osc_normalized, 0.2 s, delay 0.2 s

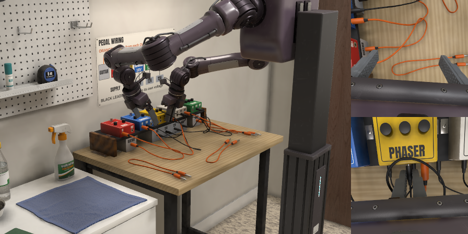R 554 -1 99, 30 0 -95, 1 -100 1, 10. L 443 265 183, -9 -46 -88, -98 21 0, 110. Base. Camera -833 1639 741, 61 -74 -28, -77 -64 1

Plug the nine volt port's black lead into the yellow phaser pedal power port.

[0.008, 0.001, 0.000, 0.000, 0.000, 0.000, 1.00, 0.002, 0.000, -0.001, 0.000, 0.000, 0.000, -1.00, 0.000, 0.000, 0.000]
